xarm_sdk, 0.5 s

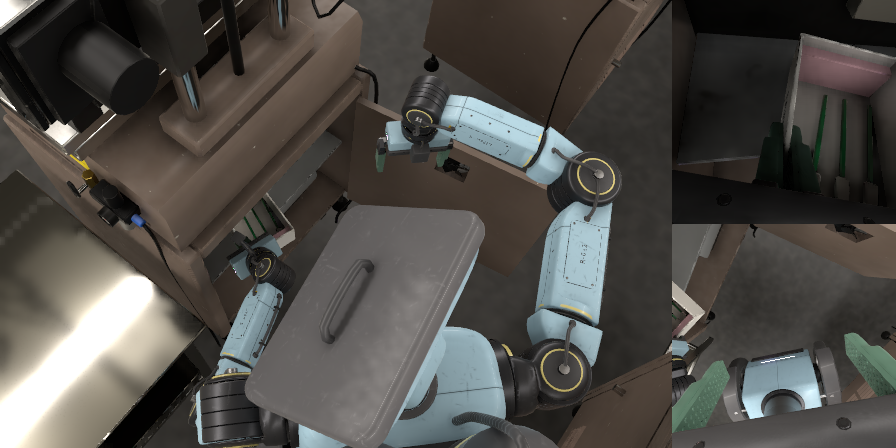R 484 -117 818, 0 0 -100, 0 -100 0, 110. L 492 251 493, 69 37 -62, 48 -87 1, 4. Camera -146 138 1995, 40 -7 -91, -12 -99 3
right.set_servo_cartesian([484.1, -117.5, 818.5, 180.0, 0.0, 0.0])
right.set_gripper_position(850)
left.set_servo_cartesian([491.5, 251.2, 493.2, 179.0, -51.6, 29.8])
left.set_gripper_position(30)

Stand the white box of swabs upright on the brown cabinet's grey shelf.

right.set_servo_cartesian([484.1, -117.5, 818.6, 180.0, 0.0, 0.0])
left.set_servo_cartesian([529.3, 308.9, 461.7, 178.6, -51.7, 45.7])
left.set_gripper_position(38)
